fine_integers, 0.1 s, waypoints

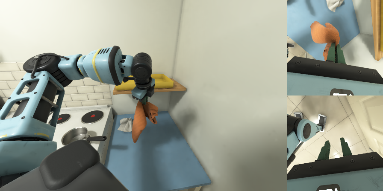R 62 -284 550, 0 0 -100, 35 -94 0, 32. L 441 299 1232, 38 20 -90, 92 -4 38, 4. Base. Head 36 26. Camera 87 54 1473, 73 52 -44, 58 -81 0
6178,-28397,55021,30894,5539,-84,3187,44082,29879,123163,20756,20843,6353,366,0,0,0,6210,4506

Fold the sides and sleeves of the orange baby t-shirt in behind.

6284,-28475,55019,30869,5672,-69,3187,45504,27266,123206,20805,20736,6378,171,-365,623,339,6038,4569
